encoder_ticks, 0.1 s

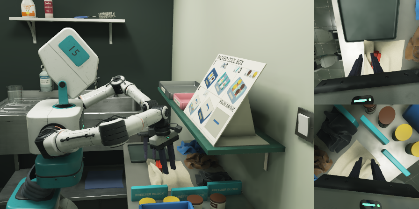R joints 113 38 -105 95 -81 83 -69, 523 -185 96, 18 0 -98, -81 -56 -15, 34. L joints 116 14 -114 87 -63 76 -19, 468 39 62, 0 0 -100, 99 11 0, 31. Torso joints 252. Base. Camera 280 -1344 673, 15 96 -24, 99 -15 1
3337,2482,856,3134,1128,2987,1267,34,3370,2204,756,3041,1333,2913,1831,31,252,0,0,2048

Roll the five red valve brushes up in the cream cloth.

3328,2481,857,3136,1101,2971,1180,38,3364,2203,752,3046,1327,2903,1836,31,252,0,0,2048
